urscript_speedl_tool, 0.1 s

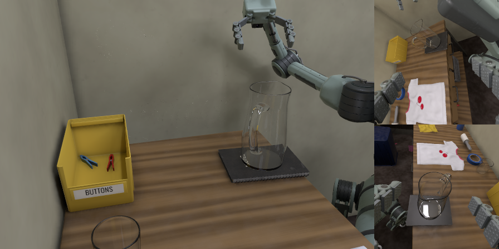R 203 168 801, 2 55 -83, -100 4 1, 116. L 543 65 441, -54 63 56, 84 41 35, 116. Camera 476, 0 44 90, 100 0 0

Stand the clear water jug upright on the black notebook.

speedl(in_tool([-0.008, 0.010, 0.006, 0.00, 0.00, 0.00]), a=5) # right
rq_move(0) # right
speedl(in_tool([0.000, 0.000, 0.000, 0.00, 0.00, 0.00]), a=5) # left
rq_move(0) # left
